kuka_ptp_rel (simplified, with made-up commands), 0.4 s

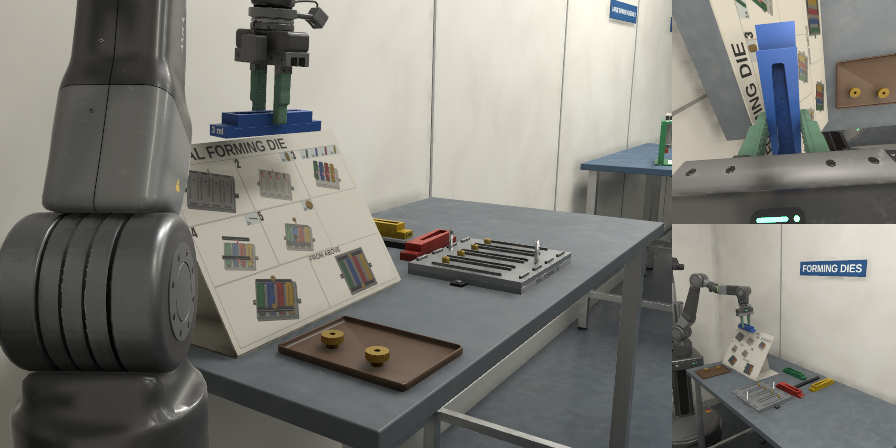R joints -43 32 60 4 85 39, 503 344 304, -1 9 -100, 6 -99 -9, 36. Torso joints 483. Base. Camera -165 -471 358, 69 69 -21, 71 -70 0

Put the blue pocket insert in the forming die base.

PTP_REL {A1 5.60, A2 -3.01, A3 18.21, A4 0.15, A5 -14.95, A6 -6.65}
GRIP(25.7)
